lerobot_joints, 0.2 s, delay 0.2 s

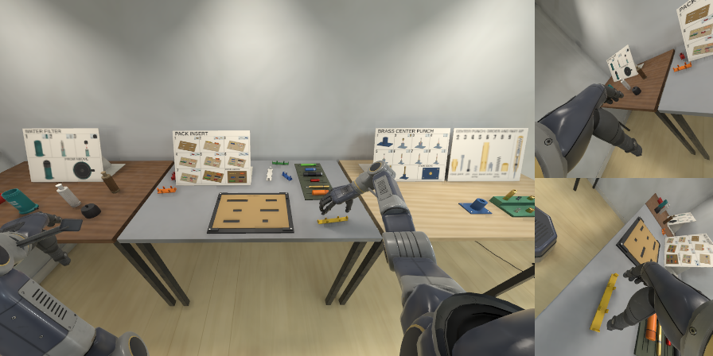R joints 42 66 -28 29 63 -98 -110, 571 -422 66, 13 -1 -99, 15 99 1, 93, tips 15 -7 124, 21 101 126, 4 101 125, -13 101 121, -28 100 105. L joints 20 36 13 118 -1 -94 -8, 486 425 254, 33 17 -93, -82 -44 -37, 96, tips 15 12 123, 21 -106 124, 4 -106 125, -13 -107 122, -28 -104 102. Torso joints 627. Base. Head -13 37. Camera 120 -20 643, 78 -17 -60, -22 -98 0
{"right_j1.pos": 42.0, "right_j2.pos": 65.7, "right_j3.pos": -27.5, "right_j4.pos": 28.9, "right_j5.pos": 62.9, "right_j6.pos": -97.5, "right_j7.pos": -109.8, "right_grip.pos": 96, "right_thumb_x.pos": 14.7, "right_thumb_y.pos": -6.8, "right_thumb_z.pos": 124.2, "right_index_x.pos": 21.0, "right_index_y.pos": 100.9, "right_index_z.pos": 125.8, "right_middle_x.pos": 4.2, "right_middle_y.pos": 100.7, "right_middle_z.pos": 125.3, "right_ring_x.pos": -12.5, "right_ring_y.pos": 101.3, "right_ring_z.pos": 121.5, "right_little_x.pos": -27.7, "right_little_y.pos": 99.7, "right_little_z.pos": 104.8, "left_j1.pos": 20.0, "left_j2.pos": 35.5, "left_j3.pos": 13.5, "left_j4.pos": 117.9, "left_j5.pos": -1.4, "left_j6.pos": -94.0, "left_j7.pos": -8.3, "left_grip.pos": 100, "left_thumb_x.pos": 15.0, "left_thumb_y.pos": 12.0, "left_thumb_z.pos": 123.1, "left_index_x.pos": 21.1, "left_index_y.pos": -105.7, "left_index_z.pos": 124.2, "left_middle_x.pos": 4.0, "left_middle_y.pos": -106.2, "left_middle_z.pos": 125.3, "left_ring_x.pos": -12.6, "left_ring_y.pos": -106.9, "left_ring_z.pos": 121.5, "left_little_x.pos": -28.2, "left_little_y.pos": -104.4, "left_little_z.pos": 102.2, "t1.pos": 627.1, "forward.pos": 0.0, "left.pos": 0.0, "turn_left.pos": 0.0, "pan.pos": -12.6, "tilt.pos": 36.8}

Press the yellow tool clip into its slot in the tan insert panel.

{"right_j1.pos": 41.3, "right_j2.pos": 66.6, "right_j3.pos": -27.7, "right_j4.pos": 26.1, "right_j5.pos": 62.9, "right_j6.pos": -97.3, "right_j7.pos": -112.5, "right_grip.pos": 96, "right_thumb_x.pos": 14.7, "right_thumb_y.pos": -6.3, "right_thumb_z.pos": 124.4, "right_index_x.pos": 21.0, "right_index_y.pos": 101.3, "right_index_z.pos": 125.8, "right_middle_x.pos": 4.1, "right_middle_y.pos": 100.4, "right_middle_z.pos": 125.1, "right_ring_x.pos": -12.6, "right_ring_y.pos": 101.1, "right_ring_z.pos": 121.4, "right_little_x.pos": -28.3, "right_little_y.pos": 100.3, "right_little_z.pos": 104.4, "left_j1.pos": 19.9, "left_j2.pos": 35.6, "left_j3.pos": 13.4, "left_j4.pos": 117.9, "left_j5.pos": -1.5, "left_j6.pos": -94.0, "left_j7.pos": -8.3, "left_grip.pos": 100, "left_thumb_x.pos": 15.0, "left_thumb_y.pos": 12.0, "left_thumb_z.pos": 123.1, "left_index_x.pos": 21.1, "left_index_y.pos": -105.7, "left_index_z.pos": 124.2, "left_middle_x.pos": 4.0, "left_middle_y.pos": -106.2, "left_middle_z.pos": 125.3, "left_ring_x.pos": -12.6, "left_ring_y.pos": -106.9, "left_ring_z.pos": 121.5, "left_little_x.pos": -28.2, "left_little_y.pos": -104.4, "left_little_z.pos": 102.2, "t1.pos": 627.1, "forward.pos": 0.0, "left.pos": 0.0, "turn_left.pos": 0.0, "pan.pos": -12.6, "tilt.pos": 36.8}
